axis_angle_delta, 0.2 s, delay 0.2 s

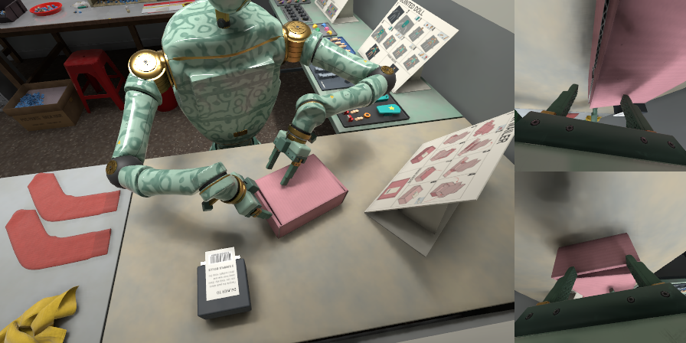R 522 -59 86, -7 51 -86, -99 -14 -1, 89. L 456 28 98, 23 -55 -80, 97 12 20, 78. Base. Camera 848 -168 681, -58 19 -79, 36 93 -3

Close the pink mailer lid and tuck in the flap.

right position: 0.1 0.0 -0.6; rotation: -0.90 0.43 0.05 0.8; gripper: 9.0
left position: 0.1 0.0 -1.5; rotation: -0.12 0.99 -0.02 1.1; gripper: 8.1
base: 0.0 0.0 0.0
